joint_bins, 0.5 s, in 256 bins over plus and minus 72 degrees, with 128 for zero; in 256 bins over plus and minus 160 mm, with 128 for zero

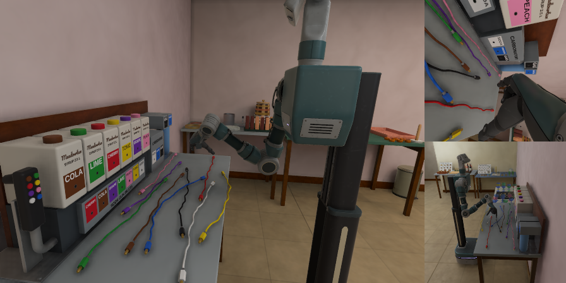R joints 6 18 -5 123 -30 -104 1, 431 -339 972, -24 -59 -77, 93 -37 -1, 72, tips 15 -12 123, 15 105 124, 6 43 74, -10 40 66, -22 39 60. Torso joints 781. Base. Camera 255 768 1290, 11 -97 -23, -99 -12 3

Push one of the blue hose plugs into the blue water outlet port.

125 121 128 129 113 128 121 190 128 128 128 128 128 128 128 128 128 128 128 128 128 128 128 128 128 128 128
